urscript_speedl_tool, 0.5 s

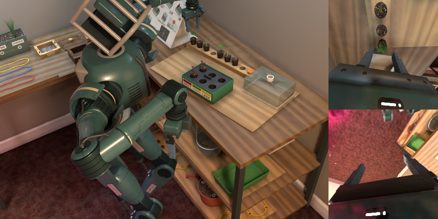R -21 890 823, 0 100 0, 31 0 95, 110. L 82 1053 1820, 0 100 -1, -89 0 -46, 52. Base. Camera 1191, -5 67 74, 100 7 0

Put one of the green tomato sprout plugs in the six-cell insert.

speedl(in_tool([0.000, 0.000, 0.000, 0.00, 0.00, 0.00]), a=5) # right
rq_move(0) # right
speedl(in_tool([-0.004, -0.004, 0.035, 0.00, 0.00, 0.00]), a=5) # left
rq_move(134) # left
set_base([0.000, 0.000, 0.000])
